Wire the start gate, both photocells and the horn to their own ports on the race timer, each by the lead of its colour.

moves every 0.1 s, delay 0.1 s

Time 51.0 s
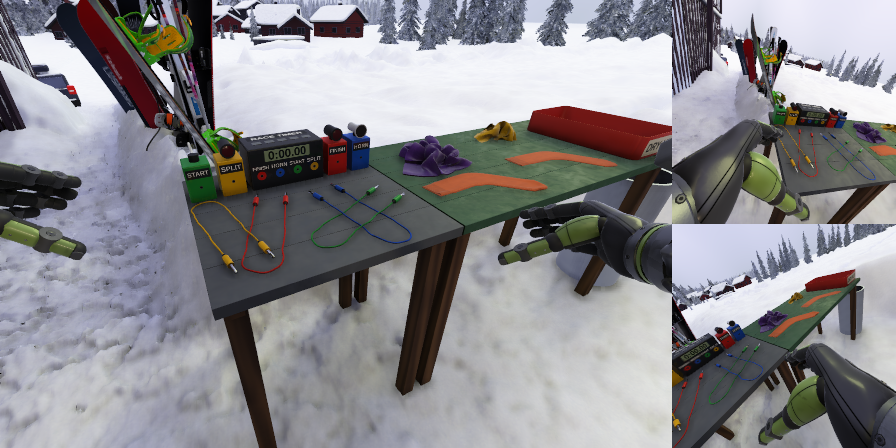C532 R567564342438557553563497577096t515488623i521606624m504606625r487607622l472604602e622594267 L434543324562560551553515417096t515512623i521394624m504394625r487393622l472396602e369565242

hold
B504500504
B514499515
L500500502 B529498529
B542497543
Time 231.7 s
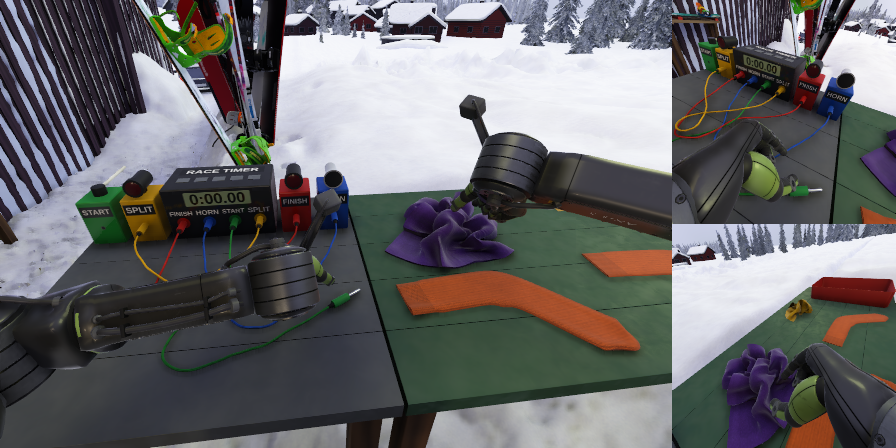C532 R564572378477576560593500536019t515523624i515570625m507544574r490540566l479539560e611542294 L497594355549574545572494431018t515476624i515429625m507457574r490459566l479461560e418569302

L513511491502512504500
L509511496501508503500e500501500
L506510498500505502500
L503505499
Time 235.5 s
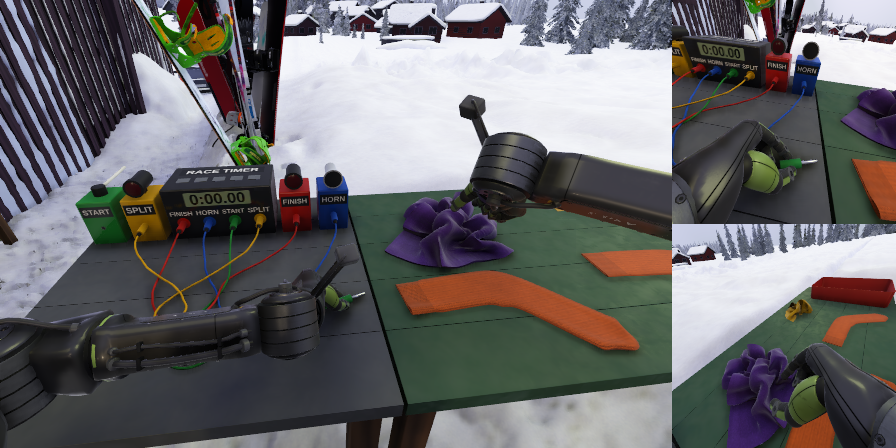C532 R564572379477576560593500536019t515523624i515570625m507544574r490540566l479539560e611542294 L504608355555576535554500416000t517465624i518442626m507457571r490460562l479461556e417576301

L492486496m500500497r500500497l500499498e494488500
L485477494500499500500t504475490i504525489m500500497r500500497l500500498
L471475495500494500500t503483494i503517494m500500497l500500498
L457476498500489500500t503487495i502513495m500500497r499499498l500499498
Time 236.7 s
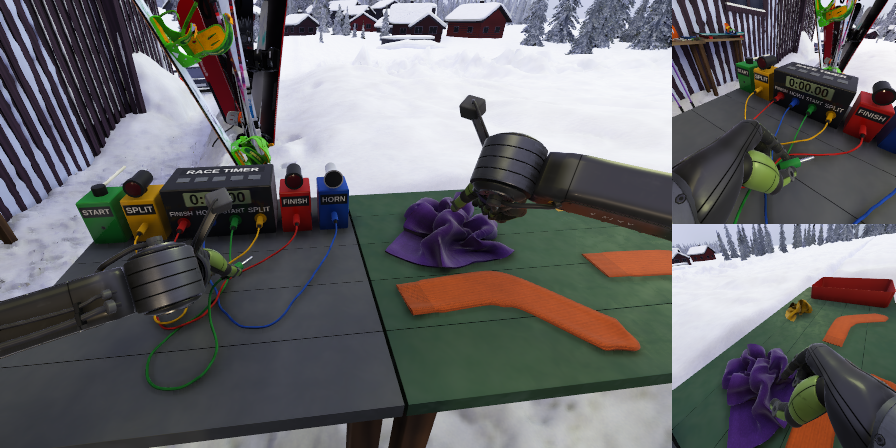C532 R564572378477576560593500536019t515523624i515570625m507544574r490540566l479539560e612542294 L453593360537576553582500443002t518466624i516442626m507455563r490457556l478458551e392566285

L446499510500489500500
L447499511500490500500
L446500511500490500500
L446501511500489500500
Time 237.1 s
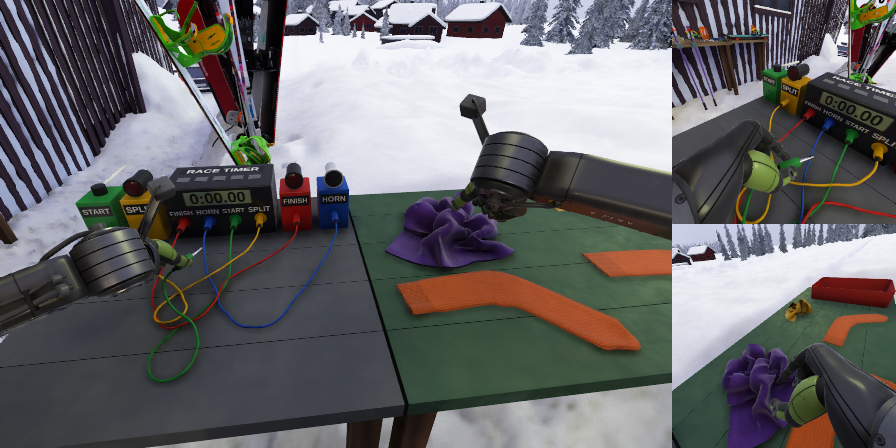C532 R564571379477576560593500536019t515523624i515570625m507544574r490540566l479539560e612542294 L430593366528576558590499457002t518465625i516442626m507455563r490457556l478458551e384565277

L447502512500489500500e493497490
L447502512500489501500e494497491
L447502512500488501500t501485495i503516494e497500495
L448503513500487500500t501482494i503518493
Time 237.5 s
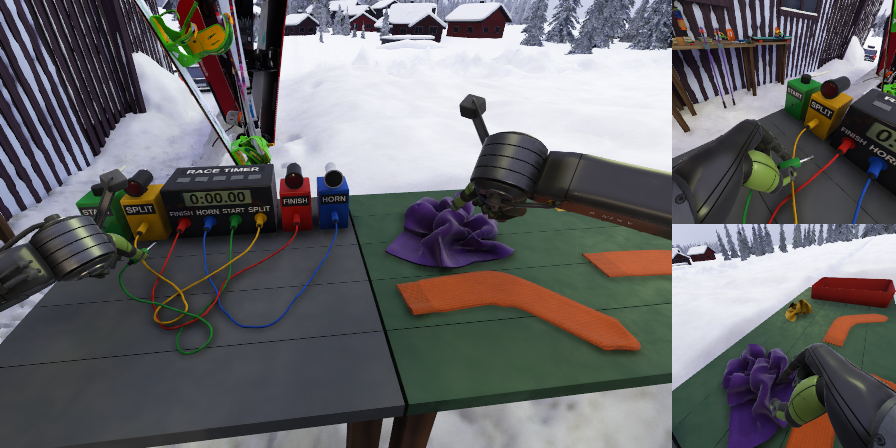C532 R564571379477576560593500536019t515523624i515570625m507544574r490540566l479539560e612542294 L406594371518577561596500472002t518465625i516442626m507455563r490457556l478458551e380565272

L448505514500486500500t501485495i503516494
L451505515501485500500e506501509
L459505514501486500500t501483494i503518493e508499512
L468503511500487500500t501480492i503521491
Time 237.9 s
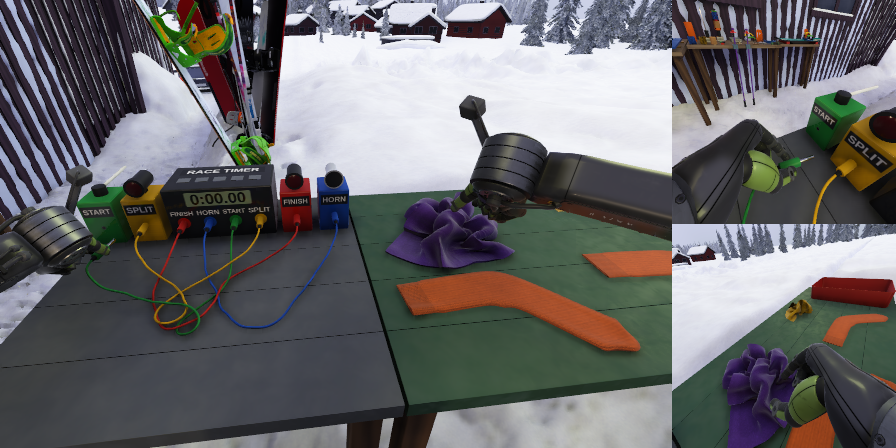C532 R564572379477576560593500536019t515523624i515570625m507544574r490540566l479539560e612542294 L383597378505577564600499493002t518465625i516442626m507455563r490457556l478458551e382566273

L479503508500490501500t501477491i504524490
L487502506500493501500t501479492i504522491
L494502504t500488496i502514495
L497500503
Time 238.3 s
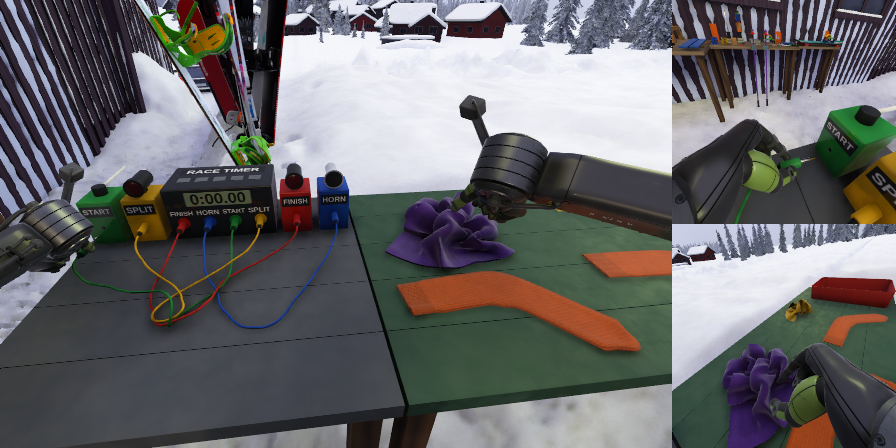C532 R564572378477576560593500536019t515523624i515570625m507544574r490540566l479539560e612542293 L374599382496577564600500506001t518465624i518442626m507455563r490457556l478458551e385566278

hold
L500499500t501486496
hold
hold
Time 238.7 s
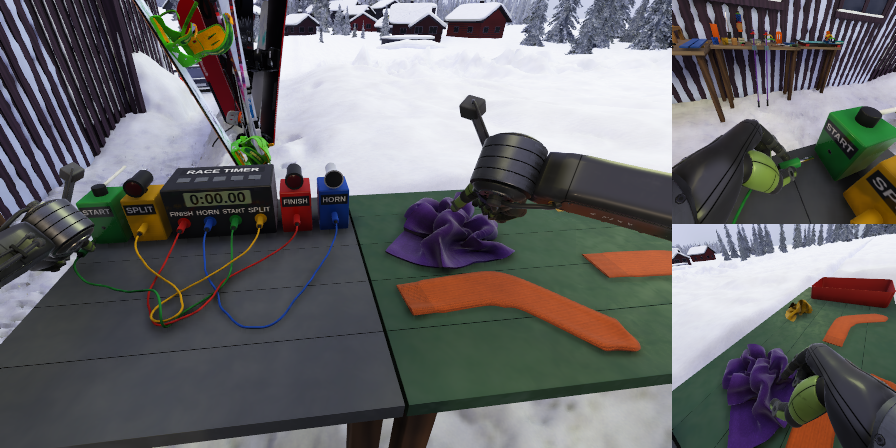C532 R564572378477576560593500536019t515523624i515570625m507544574r490540566l479539560e612542294 L374599383496577564600500506002t518466625i516442626m507455562r490457556l478458551e386566279

hold
hold
L501499499
L502498499
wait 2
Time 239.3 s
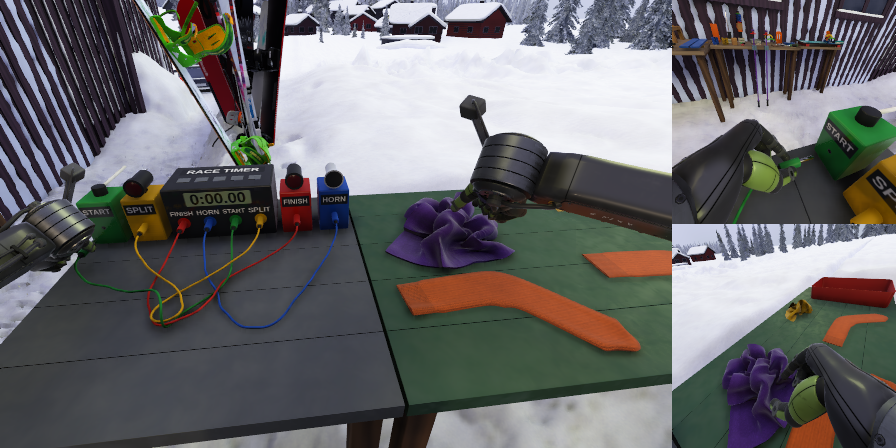C532 R564572378477576560593500536019t515523624i515570625m507544574r490540566l479539560e612542293 L374600383496577564600500506002t518466625i516442626m507455562r490457556l478458551e386566279

hold
L499498504502501500500
L499498509503503500500
L499498511503503500500
L499498511503502500500
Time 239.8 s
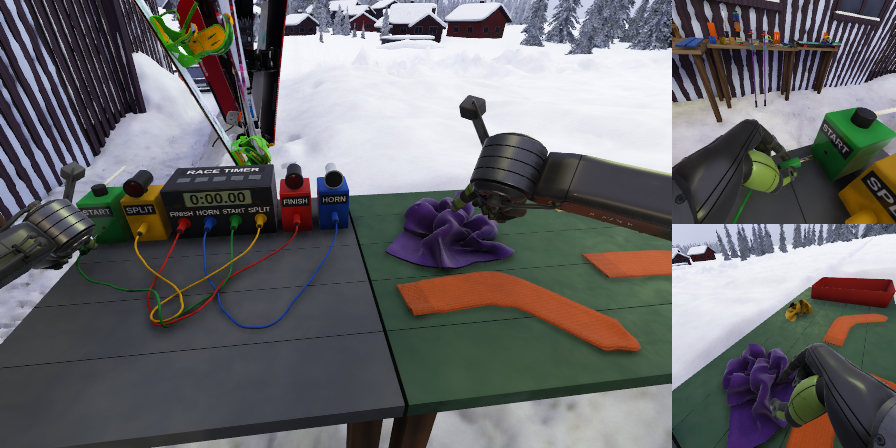C532 R564572378477576560593500536019t515523624i515570625m507544574r490540566l479539560e612542294 L374599385498575566600500504002t518466625i516442626m507455562r490457556l478458551e387566280

L499498508
L499498505
hold
hold
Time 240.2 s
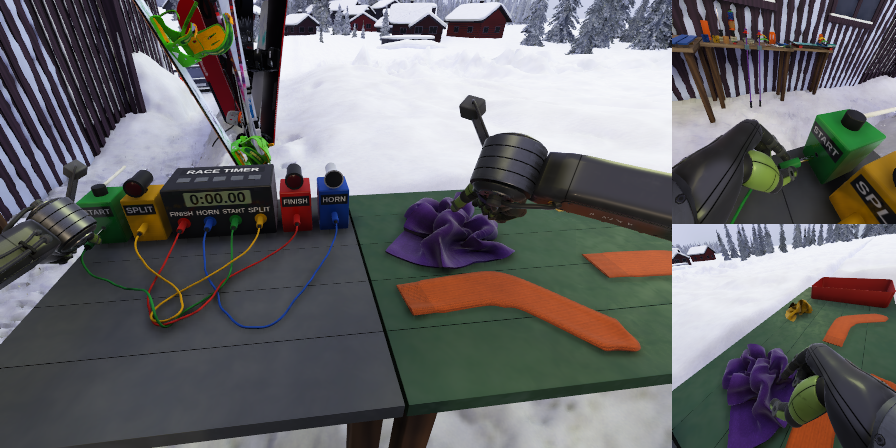C532 R564572378477576560593500536019t515523624i515570625m507544574r490540566l479539560e612542293 L374599389499574567600500502002t518466625i516442626m507455562r490457556l478458551e389567282

hold
hold
L500499500500501500500
hold
L500498501500501500500
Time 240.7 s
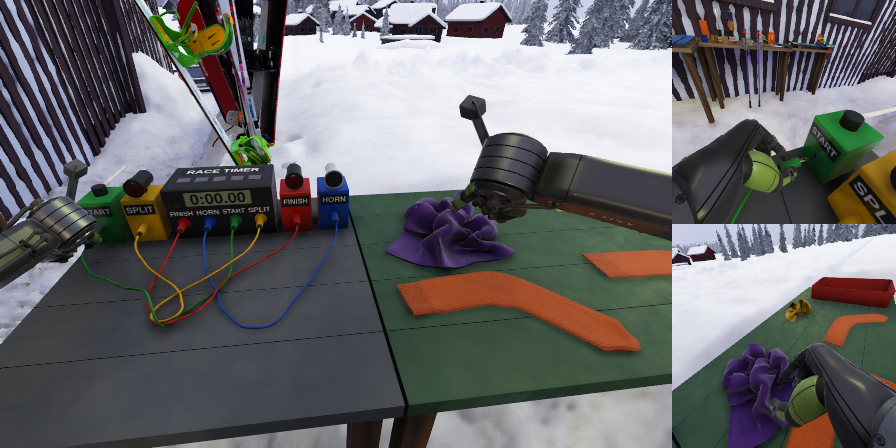C532 R564572378477576560593500536019t515523624i515570625m507544574r490540566l479539560e612542293 L373599389499574568600500501002t518466625i516442626m507455562r490457556l478458551e389567282

L500498502
L500498502
L500499502
L500499502t500486495
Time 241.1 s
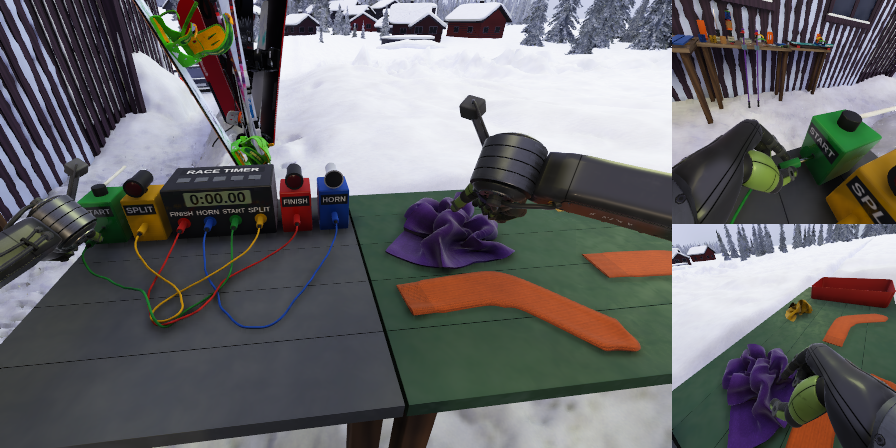C532 R564572378477576560593500536019t515523624i515570625m507544574r490540566l479539560e612542293 L373599390500574567600500501002t518466625i516442626m507455562r490457556l478458551e389567282

L500499502
L500498502
L500498502
L500499502
